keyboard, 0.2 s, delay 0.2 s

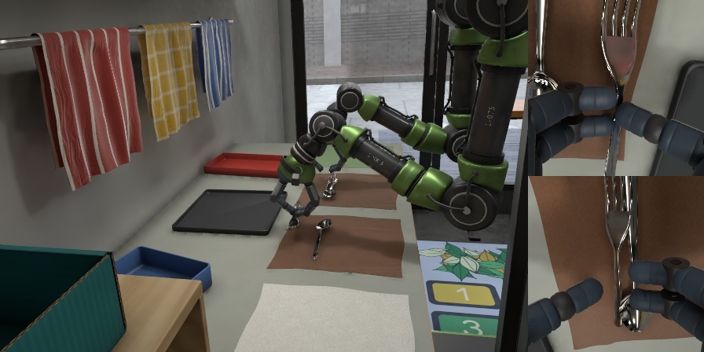R 160 459 1321, 1 100 -1, 97 -1 -25, 18, tips 0 -18 130, 12 17 131, -12 17 130. L 47 470 1038, -7 100 -5, -98 -6 19, 0, tips 0 8 128, 12 -8 130, -12 -8 130. Base. Camera 515, -2 33 94, 100 6 0

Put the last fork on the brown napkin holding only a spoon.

R> x1 L> d10 f12 s15
